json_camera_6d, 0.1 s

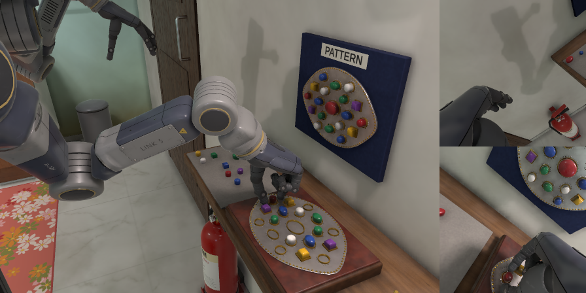R 101 93 627, 4 88 47, 93 -20 31, 10, tips 15 29 125, 15 64 126, 6 45 70, -10 40 64, -22 40 56. L -243 -257 911, 3 88 47, -93 20 -31, 96, tips 15 12 123, 21 -106 124, 4 -106 125, -13 -107 122, -28 -104 102. Base. Camera 424, -4 -88 -47
{"right": {"position": [0.101, 0.093, 0.627], "rotation": [-0.369, -0.426, 0.826, 0.929, -0.204, 0.310], "gripper": 0.010, "thumb": [0.015, 0.029, 0.125], "index": [0.015, 0.064, 0.126], "middle": [0.006, 0.045, 0.070], "ring": [-0.010, 0.040, 0.064], "little": [-0.022, 0.040, 0.056]}, "left": {"position": [-0.243, -0.257, 0.911], "rotation": [0.367, 0.428, -0.826, -0.930, 0.201, -0.309], "gripper": 0.096, "thumb": [0.015, 0.012, 0.123], "index": [0.021, -0.106, 0.124], "middle": [0.004, -0.106, 0.125], "ring": [-0.013, -0.107, 0.122], "little": [-0.028, -0.104, 0.102]}, "base": [0.000, 0.000, 0.000]}

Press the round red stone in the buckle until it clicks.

{"right": {"position": [0.101, 0.093, 0.627], "rotation": [-0.369, -0.426, 0.826, 0.929, -0.204, 0.310], "gripper": 0.010, "thumb": [0.015, 0.030, 0.125], "index": [0.015, 0.064, 0.126], "middle": [0.006, 0.045, 0.072], "ring": [-0.010, 0.040, 0.065], "little": [-0.022, 0.040, 0.058]}, "left": {"position": [-0.243, -0.257, 0.911], "rotation": [0.367, 0.429, -0.826, -0.930, 0.200, -0.309], "gripper": 0.096, "thumb": [0.015, 0.012, 0.123], "index": [0.021, -0.106, 0.124], "middle": [0.004, -0.106, 0.125], "ring": [-0.013, -0.107, 0.122], "little": [-0.028, -0.104, 0.102]}, "base": [0.000, 0.000, 0.000]}
